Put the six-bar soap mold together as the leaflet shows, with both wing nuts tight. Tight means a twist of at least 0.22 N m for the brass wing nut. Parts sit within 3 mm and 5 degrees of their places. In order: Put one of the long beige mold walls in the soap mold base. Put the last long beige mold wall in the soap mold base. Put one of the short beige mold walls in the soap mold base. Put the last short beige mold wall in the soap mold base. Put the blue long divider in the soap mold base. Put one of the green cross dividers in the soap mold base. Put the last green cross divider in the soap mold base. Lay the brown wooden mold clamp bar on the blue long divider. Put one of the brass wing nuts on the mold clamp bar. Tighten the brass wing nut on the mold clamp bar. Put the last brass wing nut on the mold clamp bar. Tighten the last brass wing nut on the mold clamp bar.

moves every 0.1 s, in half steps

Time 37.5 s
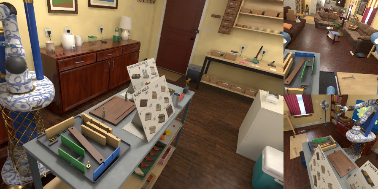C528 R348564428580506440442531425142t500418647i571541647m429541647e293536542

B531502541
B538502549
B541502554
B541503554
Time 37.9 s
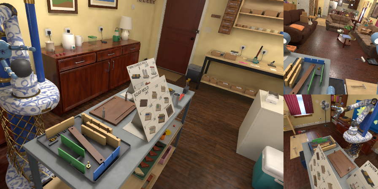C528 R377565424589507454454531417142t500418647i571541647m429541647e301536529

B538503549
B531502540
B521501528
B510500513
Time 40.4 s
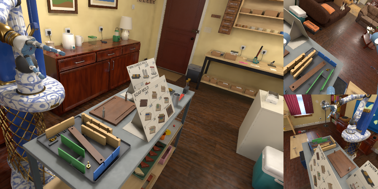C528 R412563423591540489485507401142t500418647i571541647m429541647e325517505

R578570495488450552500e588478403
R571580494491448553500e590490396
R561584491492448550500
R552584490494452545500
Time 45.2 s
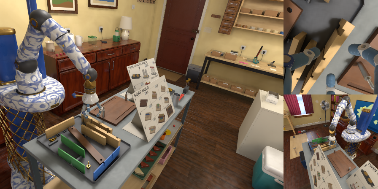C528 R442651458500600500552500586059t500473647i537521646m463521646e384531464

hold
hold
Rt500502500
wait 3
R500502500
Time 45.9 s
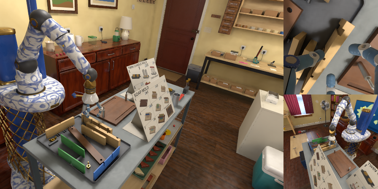C528 R442651458500600500552500586055t500479647i537521646m463521646e384531464

R497506499
R497510499
R497510499
R499510498
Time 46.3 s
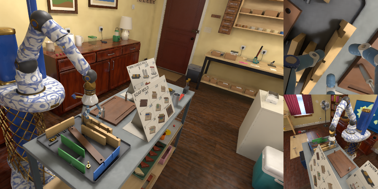C528 R441653458500600501552499586055t500479647i537521646m463521646e385532463

R499510498
R500510500
R500510500
R500512500
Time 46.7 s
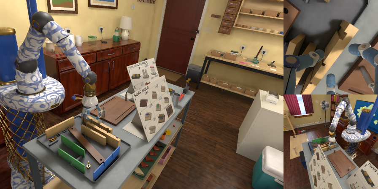C528 R441656457500600500552500586055t500479647i537521646m463521646e386533463

R500512500
R500510500
R500510500
R500510500
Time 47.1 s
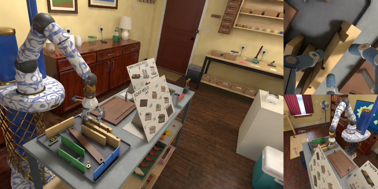C528 R441658457500600500552500586055t500479647i537521646m463521646e388534462

R500510500
R498506501
hold
hold
hold
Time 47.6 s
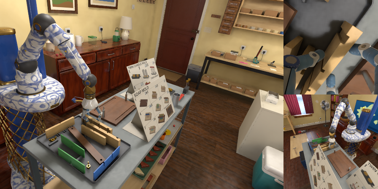C528 R441659458500600500552499586055t500479647i537521646m463521646e389535462

Rt500515499i488493501m512493501
hold
Ri489494500m511494500
Rt500510497i490493499m508494499
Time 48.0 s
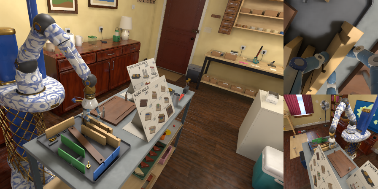C528 R441659457500600500552500586037t500488648i529519648m472518648e389535462

Rt500515494i488490497m510491497
Rt500519491i487486495m511488496
Rt500523488i487483494m511485495
Rt500526484i490480493m510482493
Rt500528481i492479493m508480493
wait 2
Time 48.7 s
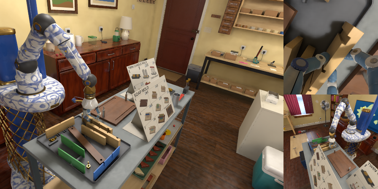C528 R441659457500600500552500585030t500490648i523518647m476517647e389535462

R500480500
R501456502500498500500
R502428510500486500500
R504410522500470500500
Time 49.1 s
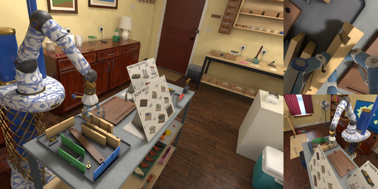C528 R441650458500600500548500588030t500490648i523518647m476517647e384531464

R505412535500454500500
R506422543500442500500
R508432548500438500500
R508438553500438500500
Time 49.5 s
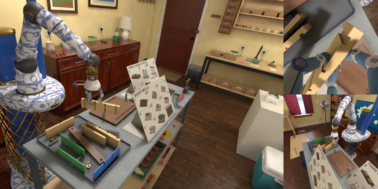C528 R443633467500600500509500600030t500490648i523518647m476517647e375524469

R508446559500438500500
R509458565500438500500
R512474573503438501500
R512490579503438501500
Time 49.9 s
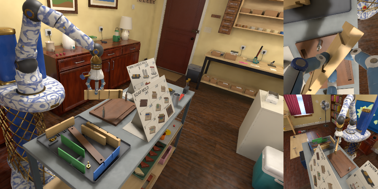C528 R445623482500600500462500593030t500490648i523518647m476517647e374523472

R511506582500438500500
R512516584500440500500
R510522580502442499500
R509526572502444499500
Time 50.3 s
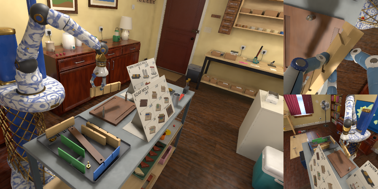C528 R447626498499600499428500570030t500490648i523518647m476517647e381526474

R507524555502456499500
R504518537502472499500
R502508516501486497500
R500500504
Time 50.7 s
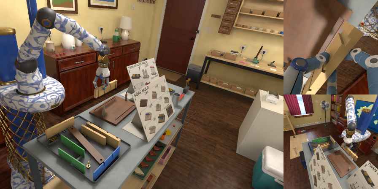C528 R448631509500600499411500546030t500490648i523518647m476517647e386529475

hold
hold
R499516498502502499500
R499536498
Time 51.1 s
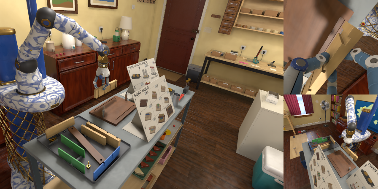C528 R448632509500600500411500546030t500490648i523518647m476517647e387529474

R499554498
R499566496501500497500
R499572498
R499568498
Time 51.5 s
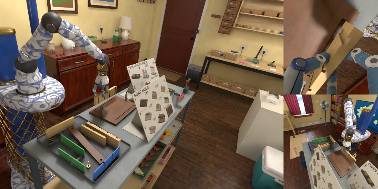C528 R448646508501600500411501546030t500490648i523518647m476517647e393534474

R497552499
R497532499
R500514500
hold
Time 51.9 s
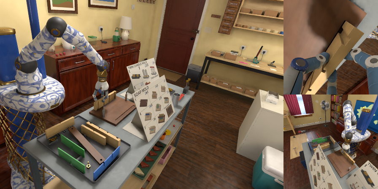C528 R448655508501600500411501546030t500490648i523518647m476517647e397538474

R500498500
hold
hold
hold
R503500501
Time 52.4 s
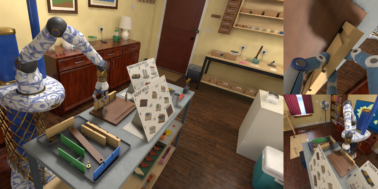C528 R448655508501600500411501546030t500490648i523518647m476517647e397538474

R503504501
R500508500
R499510498
R498510501
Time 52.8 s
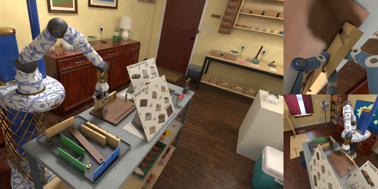C528 R449657508501600500411501546030t500490648i523518647m477517647e398539474

R500508500t500505497i502495499m499496499
R500498500t500509495i504492498m497493499
Rt500512493i505489498m497491499
Rt500517490i505486497m497487499
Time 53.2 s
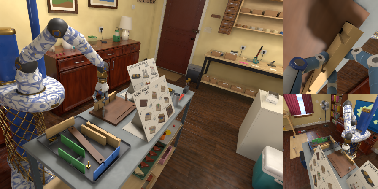C528 R449657508501600501411501546032t500488648i525517646m476517646e398539474

Rt500522488i503485498m497485499
Rt500525485i501484498m498484499
hold
R501500502
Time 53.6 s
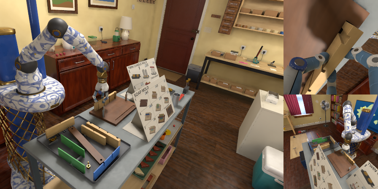C528 R448657508501600501411501546032t500489647i525517647m475517647e398539474

R501498502497500499500
R500498500495500498500
R498502501496500500500
R500506500
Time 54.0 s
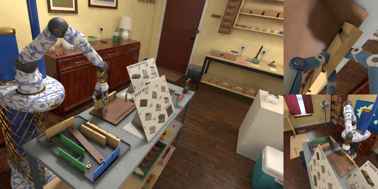C528 R448657508502600499411502546032t500489647i525517647m475517647e398539475

R500506500
hold
R500500500500500500500
hold
R500500500
hold
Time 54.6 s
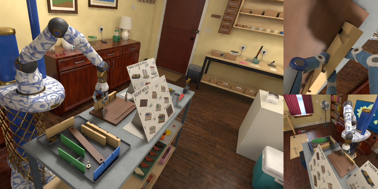C528 R448657508502600499411502546032t500489647i525517647m475517648e398539475

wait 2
Rt500503499i501500500m498501500
R500500500498500501500t500490499i513507500m487508500
Rt500489498m487507500
Rt500490497i514506499m486506499
R500500500t500498500i507503499m493502499
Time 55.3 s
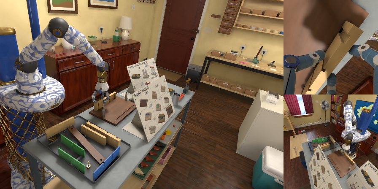C528 R448657508501600498411502546056t500479645i537523647m463523648e399539476

Rt500504501i501499500m499499499
Rt500506502
Ri497498501m502498500
hold
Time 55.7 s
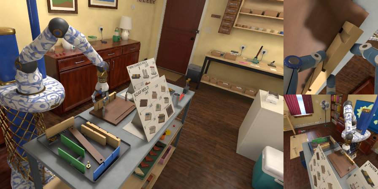C528 R448657508501600498411502546054t500483647i538523647m462523647e399539476

Ri499499500
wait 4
R499500498
hold
hold
hold
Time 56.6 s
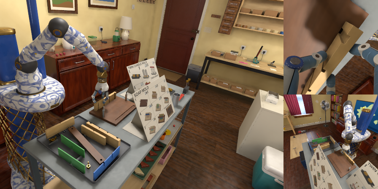C528 R448657508501600498411502546052t500484647i537522647m462522647e399539476

R500480500
R500456496500502500500
R509438475500514500500
R519430450500530500500
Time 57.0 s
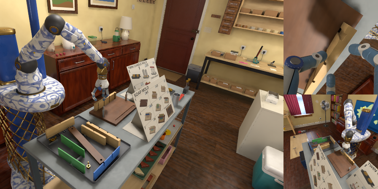C528 R449649506502600498414503550052t500484647i537522647m462522647e394535474

R528442420500544500500
R536458400502556499500
R540470389503560501500
R539478388501560502500
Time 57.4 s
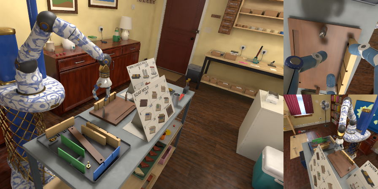C528 R456638485501600499440502580052t500484647i537522647m462522647e389533468

R539486386500562500500
R540494385499562498500
R541506385499560498500
R539516388500560500500
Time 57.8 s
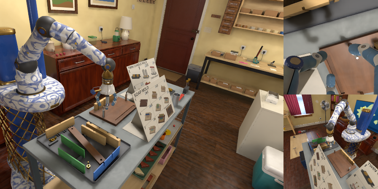C528 R465637460500600499483501598052t500484647i537522647m462522647e392538461

R538528390500562500500
R537538393499562498500
R537546399499558498500
R535548409499554498500
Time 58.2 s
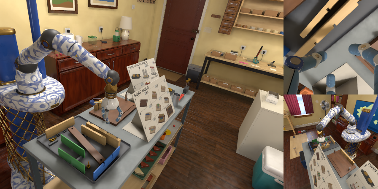C528 R473644436499600501529500596052t500484647i537522647m462522647e400551453

R526540430497542499500
R516528455497528499500
R509516479499514498500
R502506495499504498500
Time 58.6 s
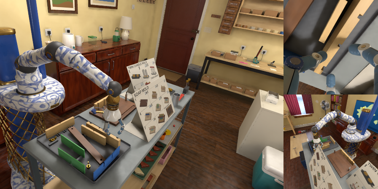C528 R477651425500600501550500586052t500484647i537522647m462522647e405562450

hold
hold
Rt500495500i499499500m502499500
hold
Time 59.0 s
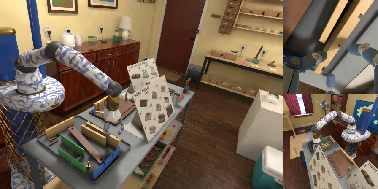C528 R477651425500600500550500586053t500483647i537522647m463522647e405561450

hold
hold
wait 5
R500502500
R500506500
